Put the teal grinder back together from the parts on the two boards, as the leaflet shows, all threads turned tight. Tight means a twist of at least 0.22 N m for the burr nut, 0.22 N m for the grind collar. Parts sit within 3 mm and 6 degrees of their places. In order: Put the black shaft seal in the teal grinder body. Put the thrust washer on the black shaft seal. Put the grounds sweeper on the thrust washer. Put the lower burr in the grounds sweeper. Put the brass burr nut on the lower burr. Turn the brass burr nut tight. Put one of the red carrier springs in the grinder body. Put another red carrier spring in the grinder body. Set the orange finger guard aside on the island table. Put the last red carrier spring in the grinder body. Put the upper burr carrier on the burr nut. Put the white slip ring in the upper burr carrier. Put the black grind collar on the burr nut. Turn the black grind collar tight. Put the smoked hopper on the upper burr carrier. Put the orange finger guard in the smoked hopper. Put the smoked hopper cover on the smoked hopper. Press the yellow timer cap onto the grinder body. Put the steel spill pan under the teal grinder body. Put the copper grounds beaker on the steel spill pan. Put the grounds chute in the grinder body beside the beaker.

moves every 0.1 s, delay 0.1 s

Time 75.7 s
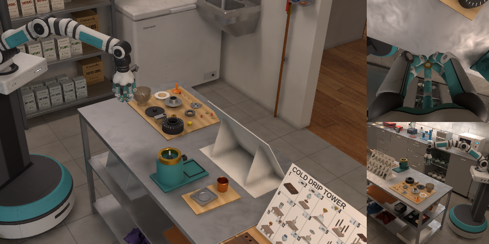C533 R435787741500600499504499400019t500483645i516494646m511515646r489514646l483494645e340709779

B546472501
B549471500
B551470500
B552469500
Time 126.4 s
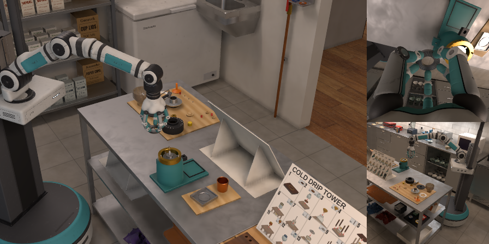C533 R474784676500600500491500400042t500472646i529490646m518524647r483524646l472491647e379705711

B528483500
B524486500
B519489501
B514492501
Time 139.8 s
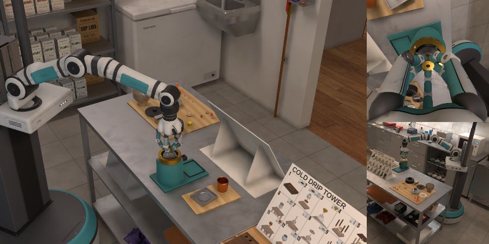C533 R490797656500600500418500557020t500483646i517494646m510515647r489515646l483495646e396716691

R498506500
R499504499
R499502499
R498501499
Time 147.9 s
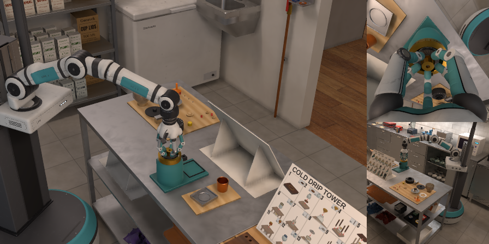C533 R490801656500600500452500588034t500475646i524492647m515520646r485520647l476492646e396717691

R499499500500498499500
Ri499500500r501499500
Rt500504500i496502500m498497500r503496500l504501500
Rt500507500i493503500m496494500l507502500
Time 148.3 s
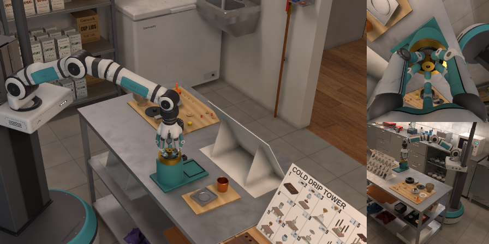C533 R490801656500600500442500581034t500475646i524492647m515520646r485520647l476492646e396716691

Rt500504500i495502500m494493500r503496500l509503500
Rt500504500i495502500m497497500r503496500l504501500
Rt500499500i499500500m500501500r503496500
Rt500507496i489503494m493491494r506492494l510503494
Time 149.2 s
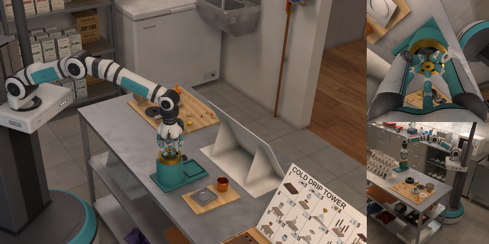C533 R490801656500600500451500587021t500482645i518494646m512515646r489515646l482494646e396717691

R498499499500552500500
R498499500500553500500
R498498500500553500500
R499498500500553500500
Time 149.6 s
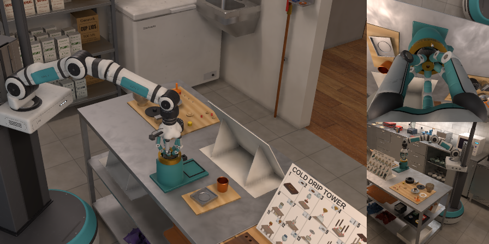C533 R490801656500600501526499597021t500482645i518494646m512515646r489515646l482494646e396717691

R499498500500552500500
R499498500500552500500
R499498500500553500500
R499498500500553501500
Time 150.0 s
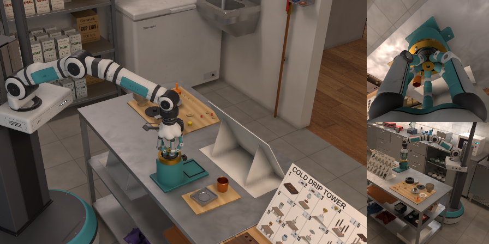C533 R490801656501600501587499549021t500482645i518494646m512515646r489515646l482494646e396716691

R499498500500553501500
R499498500500553500500
R499498500500552500500
R499498499500552500500
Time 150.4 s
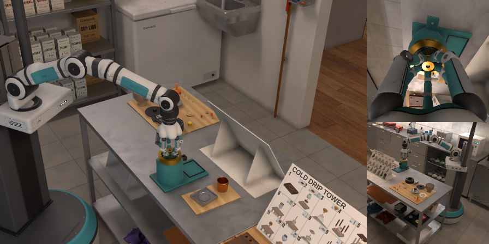C533 R490801656500600500596500471021t500482646i518494646m512515646r489515646l482494646e396716691

R499498499500553500500
R499498499501553500500
R499498499501553500500
R499498499500553500500
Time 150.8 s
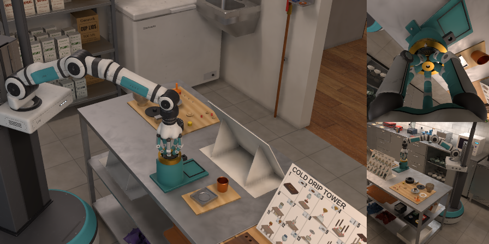C533 R490801656500600500547500412021t500482646i518494646m512515646r489515646l482494646e396716691

R499498499500552500500
R499498499501552500500
R499498499501553499500
R499498499500553499500
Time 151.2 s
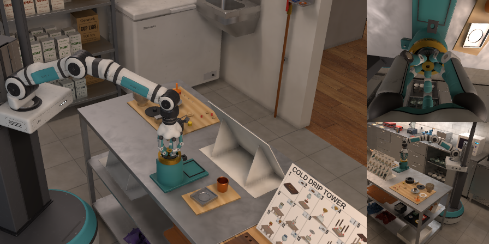C533 R490801656500600500470500405021t500482646i518494646m512515646r489515646l482494646e396717691

R499498499500553500500
R499498499501553500500
R499498499501553499500
R499498499500553499500
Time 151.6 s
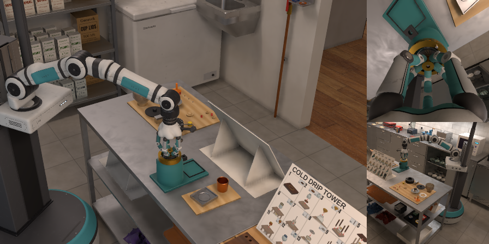C533 R490802656499600500410499456021t500482645i518494646m512515646r489515646l482495646e397717691

R499498499500541499500
R499498499500519499500
hold
hold
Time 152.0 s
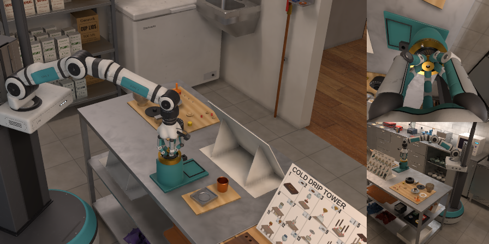C533 R490802656500600500401500511021t500482645i518494646m512515646r489515646l482495646e396717691

Rm481475478r518475478l529509478
Rt500515491i478507485m486481485r514481485l522507485
Rt500503498i493502495m495494495r504494495l507502495
Rt500494501i504499500m502504500r497504500l495498500
Rt500493501i506498500m503505500r496505500l494498500
Rt500493501i507498501m504505501r497506501l493497501
Rt500497501i504499501r498503501l496498501
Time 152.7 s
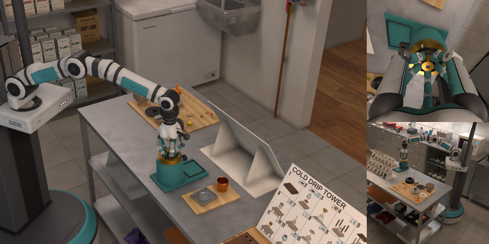C533 R490801656500600500401500511031t500476646i521493646m513519646r486519646l478493646e396717691

R498499500m501501500r500501500l499499500
Rt500501500
R498499500l501500500
R498500500500497500500
R498500500500478500500
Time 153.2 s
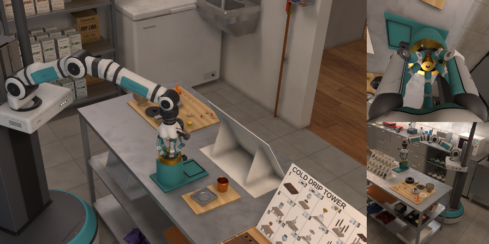C533 R490801656500600500401500510034t500475647i524492647m515520646r485520646l476492646e396716691

R499500500500458500500
R499499500500449500500
R498499499500448500500
R498499499500448500500
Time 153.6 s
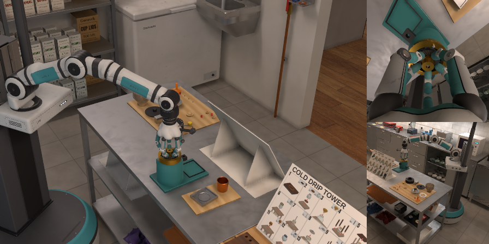C533 R490802656500600500413500451034t500475647i524492647m515520646r485520646l476492646e396717691

R499499499500447500500
R499499500500447500500
R498499500500448499500
R498499500500448499500
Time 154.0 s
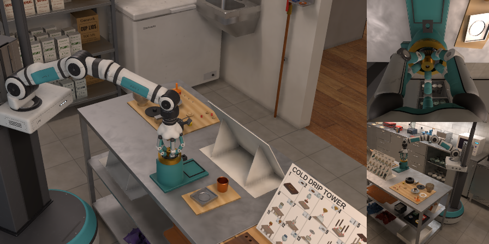C533 R490802656500600500474500403034t500475647i524492647m515520646r485520646l476492646e396717691

R498498499500447500500
R499499500500447500500
R499499500500448500500
R498499500500448500500
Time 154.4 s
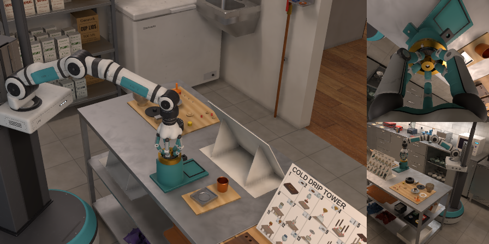C533 R490802656501600500551500414034t500475647i524492647m515520646r485520646l476492646e396716691

R498499499500447500500
R499498499500447500500
R499498500500448500500
R499499500500448500500
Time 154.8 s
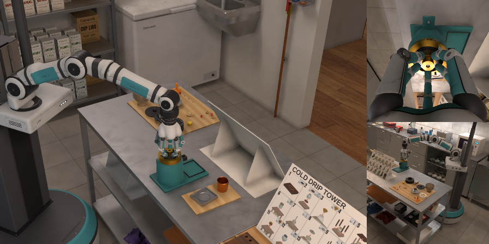C533 R490801656500600500597500477034t500475647i524492647m515520646r485520646l476492646e396717691

R498499500500447499500
R498499499500447499500
R498499499499448500500
R499499500499448500500
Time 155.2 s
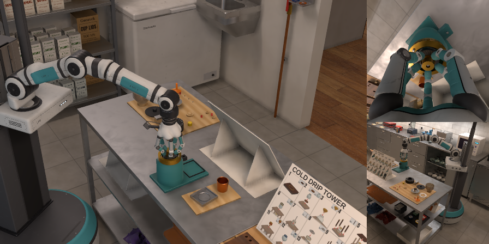C533 R490801656500600500585499553034t500475647i524492647m515520646r485520646l476492646e396716691

R499499500500447500500
R498499500500447500500
R498499499500448500500
R499498500500448499500
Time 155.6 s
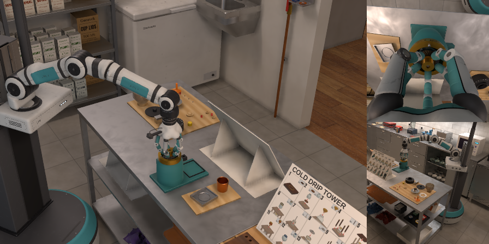C533 R490802656500600500521500598034t500475647i524492647m515520646r485520646l476492646e396717691

R499499500500448499500
R498499500500448500500
R498499499500463500500
R499499499500484500500
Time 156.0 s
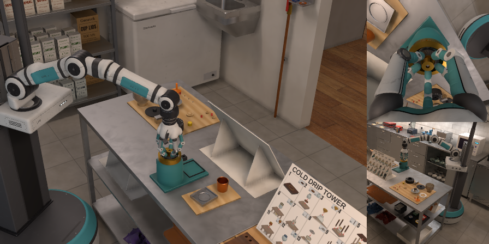C533 R490802656500600500447500585034t500475647i524492647m515520646r485520646l476492646e396717691

hold
Rt500501500i499500500
Rt500505500i495501500m498497500r502497500l503502500
Rt500505500m496494500r504494500l507503500
Rt500505500i495502500r503496500l504502500
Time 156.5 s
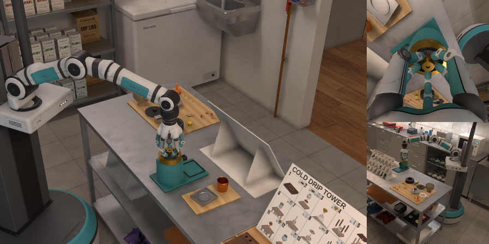C533 R490802656500600500442500581033t500476647i523493647m515520646r486520646l477492646e396717691

Rt500505500i494502500m497496500r503496500l505501500
Rt500502499i497501499m498498499r501498499l502501499
Rt500510495i485505492m491488492r509487492l515505492
Rt500518488i475508482m484479482r516478482l525508482
R499499500500501499500t500522485i470510477m481474477r519474477l530510477
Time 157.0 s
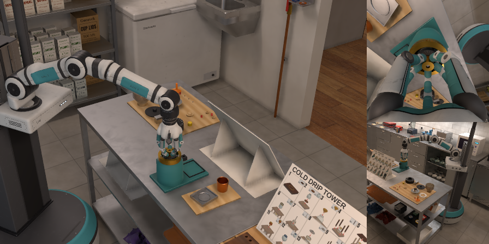C533 R490801656500600500442500581023t500481647i518494647m512516647r488516647l482494647e396717691

R499499500500516499500t500521487i471510478m482475478l530510478
R499499500500537500500t500520487
R499499500500549500500r518474478l530509478
R499499500500552500500
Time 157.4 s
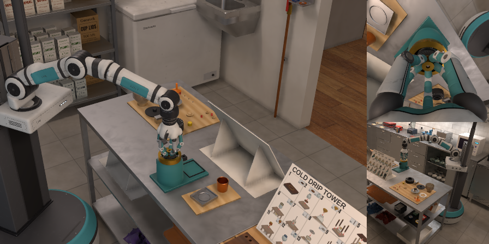C533 R490802656500600500466500594021t500483646i518494646m512515646r489516646l482495646e396717691

R499498500500553500500
R499498500500553500500
R499498500500553499500
R499498500500553500500
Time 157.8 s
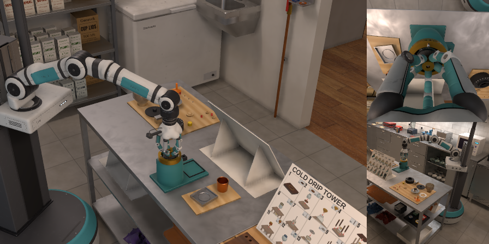C533 R490802656500600501543500590021t500483646i518493646m512515646r489516646l482495646e396717691

R499498500500552500500
R499498500500552500500
R499498500500553500500
R499498500500553500500
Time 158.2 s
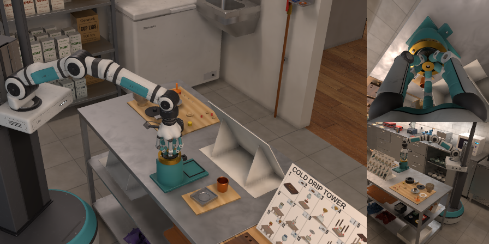C533 R490802656500600501595499533021t500483646i518493646m512515646r489516646l482495646e396716691

R499498499500553500500
R499498499500552500500
R499498499500552500500
R499498499500553500500
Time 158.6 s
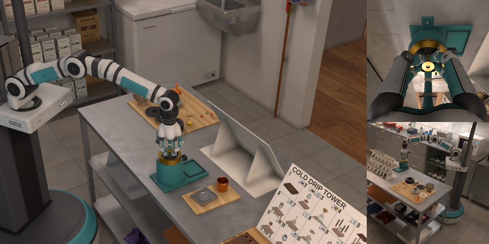C533 R490802656500600500589500455021t500483646i518493646m512515646r489516646l482495646e396716691

R499498499501553500500
R499498499501553500500
R499498499500553500500
R499498499500552500500
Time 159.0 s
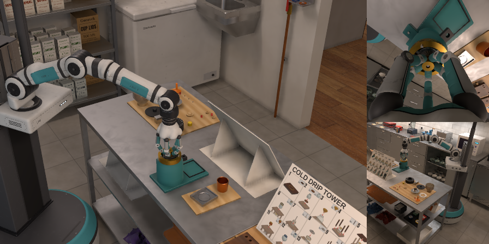C533 R490802656500600500530500405021t500483646i518493646m512515646r489516646l482495646e396717691

R499498499501552500500
R499498499501553500500
R499498499500553500500
R498498499500553500500
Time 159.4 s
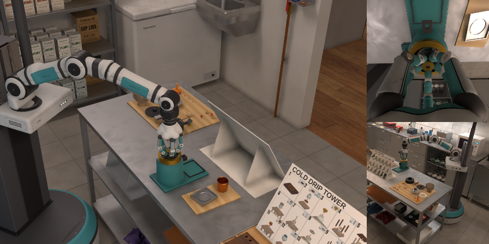C533 R490802656500600500453500412021t500483646i518493646m512515646r489516646l482495646e396717691

R498498499500553499500
R498498499500553499500
R498498499501552500500
R498498499501542500500
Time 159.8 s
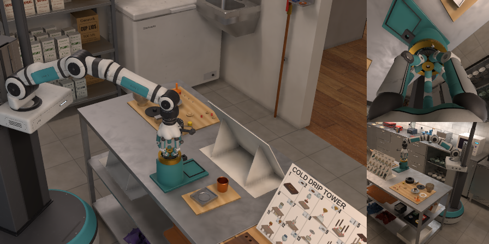C533 R490802656500600500404500473021t500483646i518493646m512515646r489516646l482495646e396716691

R498498499500522500500
hold
hold
hold
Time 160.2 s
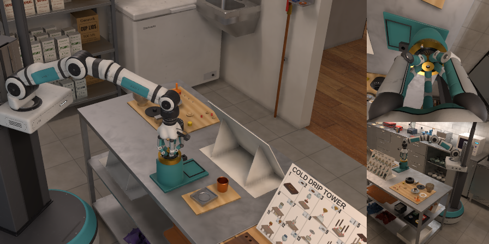C533 R490802656500600500401500512021t500483646i518493646m512515646r489516646l482495646e397717691

Rt500515490i477508484m485481484r514479484l523507484
Rt500503497i492504494m494493494r505492494l509502494
Rt500494501i504500500m502504500r497502500l496498500
Rt500493501i506499500m503506500r496504500l494498500
R499497500500500499500t500493501i507499501m504506501r496505501l494498501
Rt500496501m502504501
Rt500499500i502500500r499501500
